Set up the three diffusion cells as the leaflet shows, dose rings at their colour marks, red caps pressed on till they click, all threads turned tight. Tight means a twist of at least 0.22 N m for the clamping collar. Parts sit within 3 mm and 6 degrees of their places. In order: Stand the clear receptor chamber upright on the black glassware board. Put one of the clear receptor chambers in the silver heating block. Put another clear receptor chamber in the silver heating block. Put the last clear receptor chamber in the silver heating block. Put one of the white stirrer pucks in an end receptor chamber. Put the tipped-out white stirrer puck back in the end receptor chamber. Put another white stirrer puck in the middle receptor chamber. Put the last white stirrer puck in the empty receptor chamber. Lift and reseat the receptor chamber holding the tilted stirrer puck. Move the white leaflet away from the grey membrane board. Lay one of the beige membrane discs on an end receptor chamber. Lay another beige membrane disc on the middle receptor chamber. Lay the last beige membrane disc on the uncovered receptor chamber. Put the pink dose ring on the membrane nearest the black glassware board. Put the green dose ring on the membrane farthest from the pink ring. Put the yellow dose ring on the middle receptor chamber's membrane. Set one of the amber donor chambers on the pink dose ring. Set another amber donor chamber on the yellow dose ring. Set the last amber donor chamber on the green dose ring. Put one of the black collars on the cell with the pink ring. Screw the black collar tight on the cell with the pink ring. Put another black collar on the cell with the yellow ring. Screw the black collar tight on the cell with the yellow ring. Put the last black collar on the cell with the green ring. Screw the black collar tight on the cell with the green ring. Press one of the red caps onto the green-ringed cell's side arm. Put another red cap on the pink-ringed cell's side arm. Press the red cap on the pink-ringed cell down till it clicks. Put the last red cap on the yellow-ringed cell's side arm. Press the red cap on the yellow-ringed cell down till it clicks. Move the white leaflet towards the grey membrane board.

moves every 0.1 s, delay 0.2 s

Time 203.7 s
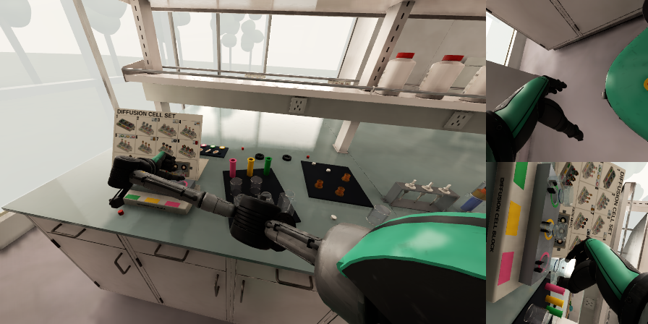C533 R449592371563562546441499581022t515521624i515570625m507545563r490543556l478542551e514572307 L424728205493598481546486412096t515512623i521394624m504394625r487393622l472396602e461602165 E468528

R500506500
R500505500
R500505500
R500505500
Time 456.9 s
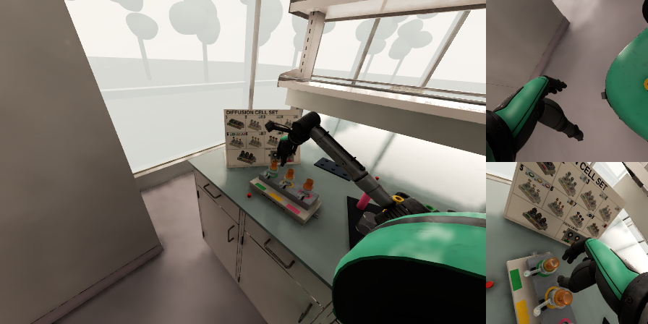C533 R549584391497600501507499600035t514522624i524572626m507572625r490540566l478539559e596568303 L424728205493598481546486412096t515512623i521394624m504394625r487393622l472396602e461602165 E468528

B500501498
B500501497
B500500496
B500500496
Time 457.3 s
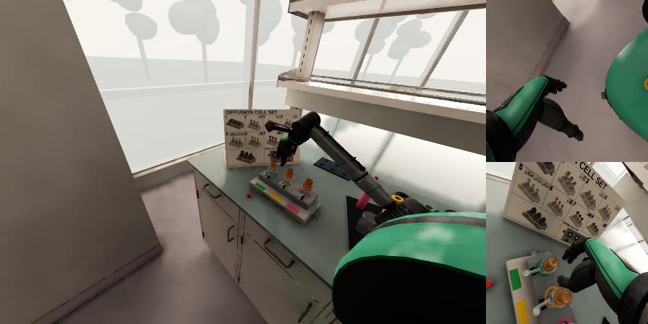C533 R549584391497600501507499600035t514522624i524572626m507572625r490540566l478539559e596568303 L424728205493598481546486412096t515512623i521394624m504394625r487393622l472396602e461602165 E468528

B500500496
B501500495
B501500494
B500501493
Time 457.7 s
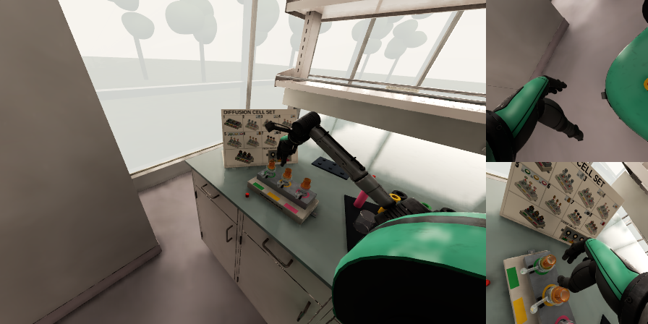C533 R549584391497600501507499600035t514522624i524572626m507572625r490540566l478539559e596568303 L424728205493598481546486412096t515512623i521394624m504394625r487393622l472396602e461602165 E468528

B500501493
B500500493
B500500493
B500500492
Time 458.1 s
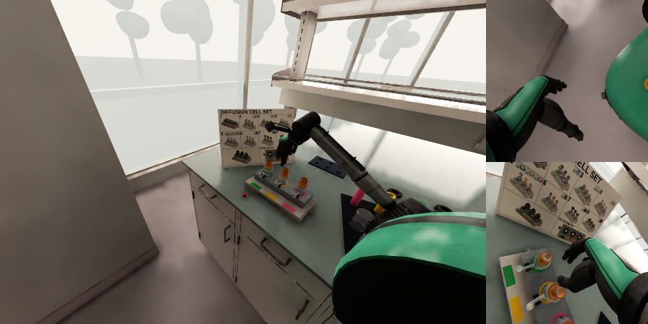C533 R549584391497600501507499600035t514522624i524572626m507572625r490540566l478539559e595568303 L424728205493598481546486412096t515512623i521394624m504394625r487393622l472396602e461602165 E468528

B500501492
B500501492
B500501491
B501500491
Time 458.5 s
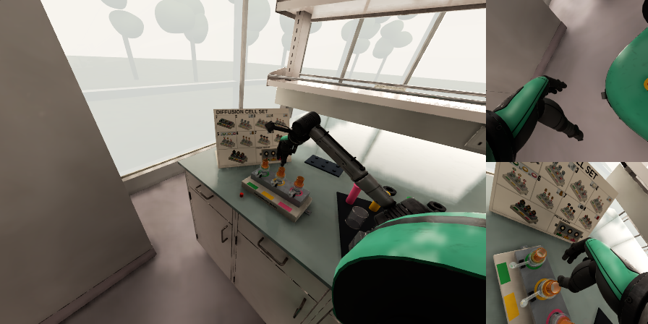C533 R549584391497600501507499600035t514522624i524572626m507572625r490540566l478539559e596568302 L424728205493598481546486412096t515512623i521394624m504394625r487393622l472396602e461602165 E468528

B501500491
B500500491
B500501490
B500501491
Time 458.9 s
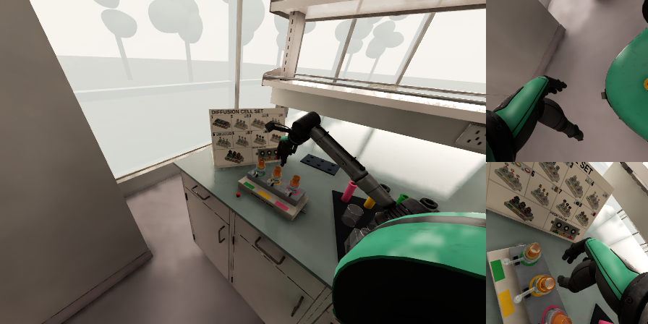C533 R549584391497600501507499600035t514522624i524572626m507572625r490540566l478539559e595568303 L424728205493598481546486412096t515512623i521394624m504394625r487393622l472396602e461602165 E468528

B500501491
B500500491
B501500490
B501500490
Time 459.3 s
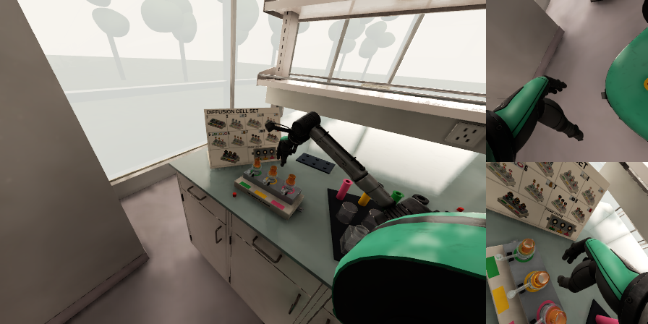C533 R549584391497600501507499600035t514522624i524572626m507572625r490540566l478539559e596568303 L424728205493598481546486412096t515512623i521394624m504394625r487393622l472396602e461602165 E468528

B500501491
B500501492
B500501492
B500500491
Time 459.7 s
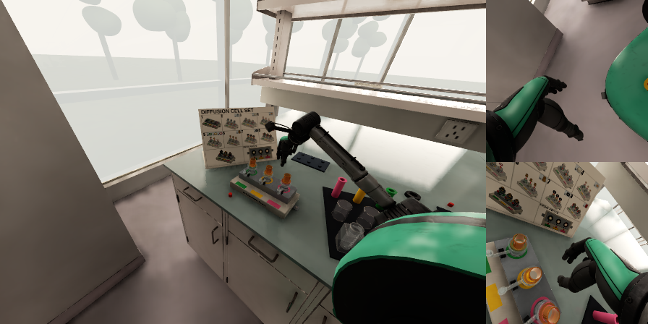C533 R549584391497600501507499600035t514522624i524572626m507572625r490540566l478539559e596568303 L424728205493598481546486412096t515512623i521394624m504394625r487393622l472396602e461602165 E468528

B500500492
B500500493
B500501493
B500501493
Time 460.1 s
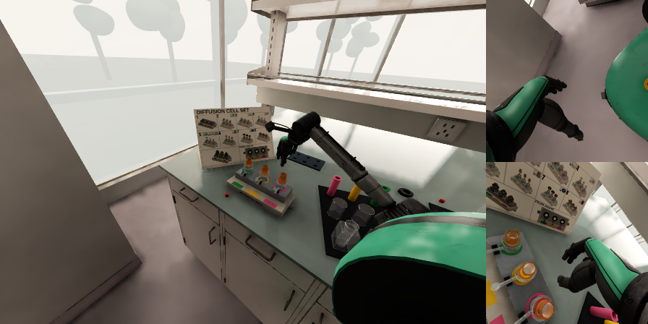C533 R549584391497600501507499600035t514522624i524572626m507572625r490540566l478539559e596568302 L424728205493598481546486412096t515512623i521394624m504394625r487393622l472396602e461602165 E468528

B501501493
B500500494
B500500495
B500500496
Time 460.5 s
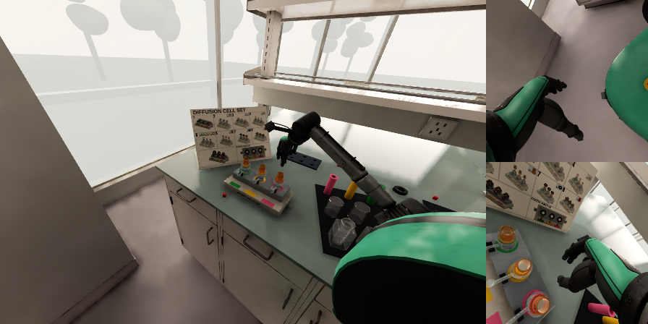C533 R549584391497600501507499600035t514522624i524572626m507572625r490540566l478539559e596568303 L424728205493598481546486412096t515512623i521394624m504394625r487393622l472396602e461602165 E468528

B501500496
B500500496
hold
B500500498
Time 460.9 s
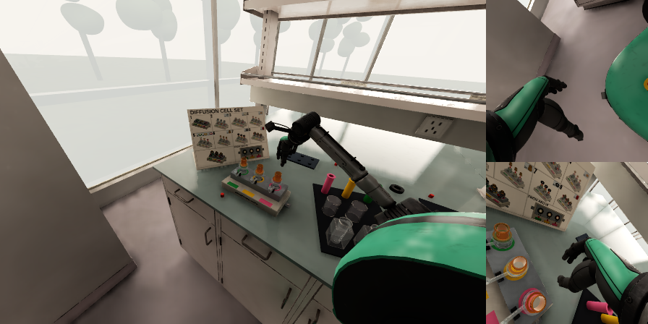C533 R549584391497600501507499600035t514522624i524572626m507572625r490540566l478539559e596568303 L424728205493598481546486412096t515512623i521394624m504394625r487393622l472396602e461602165 E468528

hold
R500500500 B500500498
B500501498
B500501488
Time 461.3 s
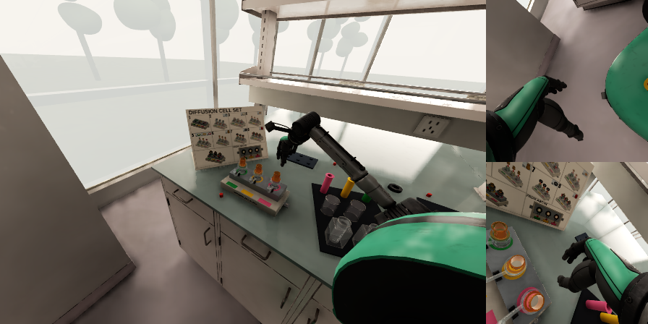C533 R549584391497600501507499600035t514522624i524572626m507572625r490540566l478539559e596568303 L424728205493598481546486412096t515512623i521394624m504394625r487393622l472396602e461602165 E468528

B501502472
B501502454
B502503442
B502503436
